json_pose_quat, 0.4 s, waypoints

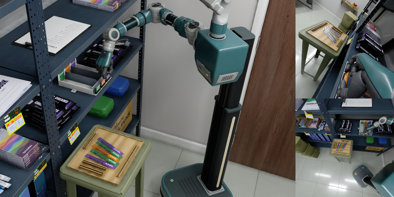R 487 -303 390, -5 8 -100, 70 72 3, 16, tips 17 25 106, 17 69 108, 6 43 73, -10 40 63, -22 40 57. Base. Camera 971 1301 1536, -33 -72 -61, -93 38 5
{"arm": {"position": [0.487, -0.303, 0.390], "rotation": [0.038, -0.374, -0.926, -0.029], "gripper": 0.016, "thumb": [0.017, 0.025, 0.106], "index": [0.017, 0.069, 0.108], "middle": [0.006, 0.043, 0.073], "ring": [-0.010, 0.040, 0.063], "little": [-0.022, 0.040, 0.057]}, "base": [0.000, 0.000, 0.000]}

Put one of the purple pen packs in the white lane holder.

{"arm": {"position": [0.449, -0.212, 0.390], "rotation": [-0.037, -0.377, -0.926, -0.001], "gripper": 0.017, "thumb": [0.017, 0.025, 0.107], "middle": [0.006, 0.044, 0.074], "ring": [-0.010, 0.040, 0.065], "little": [-0.022, 0.040, 0.058]}, "base": [0.000, 0.001, 0.000]}
